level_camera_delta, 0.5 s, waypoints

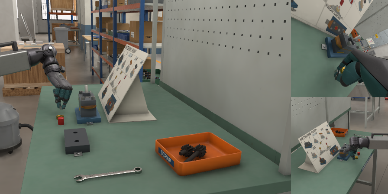R -339 353 1135, -13 97 -21, 86 0 -52, 0, tips 15 38 122, 16 61 122, 6 33 78, -8 29 69, -17 30 59. Base. Camera 388, 1 26 97, 100 -3 0

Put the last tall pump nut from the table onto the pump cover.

R540402507500505500500t501512495i501490498m501499494r500500495l500501498 B500500500
